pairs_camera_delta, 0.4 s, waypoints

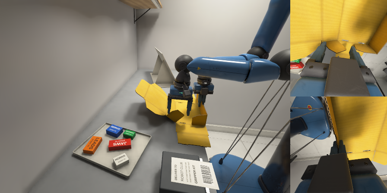R 314 43 789, 5 90 43, -98 -3 18, 7. L 158 70 663, 0 90 44, 98 8 -17, 77. Base. Camera 423, 0 -90 -44

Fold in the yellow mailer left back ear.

R: position x=+0 y=+2 z=+1 rotation rx=+0.0 ry=+0.3 rz=-0.1 grip=-7 | L: position x=+42 y=+0 z=-9 rotation rx=-0.1 ry=-0.2 rz=-0.6 grip=-10 | base forward=+0 left=+0 turn_left=+0.0
